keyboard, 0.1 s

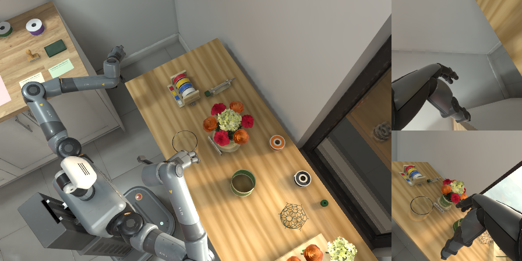R -113 1215 345, 0 100 1, 73 -1 68, 96, tips 17 -13 122, 29 106 123, 6 107 125, -18 107 121. L -495 1419 989, -59 71 38, -53 2 -85, 84, tips 17 3 124, 28 -97 125, 6 -97 124, -13 -40 67. Base. Camera 1558, -4 93 37, 100 4 0

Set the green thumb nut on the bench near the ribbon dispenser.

L> x1 B 25 0 0.0
